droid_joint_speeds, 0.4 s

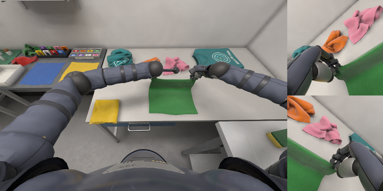R joints 69 64 -83 105 42 -53 59, 586 -316 930, 10 -1 -100, 99 -3 10, 0, tips 15 48 121, 22 58 126, 4 56 125, -12 50 122, -28 52 110. L joints 71 7 -86 85 29 -79 79, 595 -70 929, 10 -1 -100, -99 3 -10, 0, tips 16 -49 121, 23 -58 127, 4 -56 125, -12 -49 122, -28 -51 110. Torso joints 728. Base. Head 0 56. Camera 122 0 1427, 56 0 -83, 0 -100 0

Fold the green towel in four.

[-0.11, 0.29, 0.01, 0.47, -0.27, -0.04, 0.28, 1.00, 0.000, 0.000, 0.000, 0.000, 0.000, 0.000, 0.000, 0.000, 0.000, 0.000, 0.000, 0.000, 0.000, 0.000, 0.000, -0.01, 0.09, -0.10, 0.50, -0.13, -0.32, 0.31, 1.00, 0.000, 0.000, 0.000, 0.000, 0.000, 0.000, 0.000, 0.000, 0.000, 0.000, 0.000, 0.000, 0.000, 0.000, 0.000, 0.000, 0.000, 0.000, 0.000, 0.00, 0.00]
